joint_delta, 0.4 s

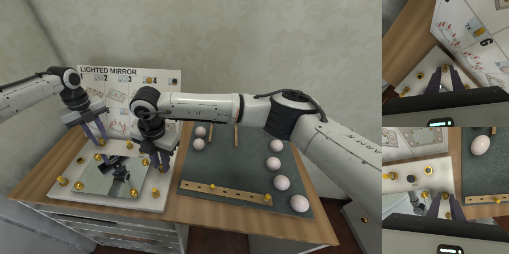R joints 79 6 -87 80 -101 90 108, 460 26 876, 0 0 -100, -56 -83 0, 27. L joints 86 23 -96 44 93 -82 -123, 625 255 877, 0 0 -100, 59 -81 0, 27. Torso joints 374. Base. Head -11 44. Camera 151 -16 1347, 71 -14 -70, -19 -98 0

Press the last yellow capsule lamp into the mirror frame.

R526508520518523528508500 L534515514541499461525500 B500500500
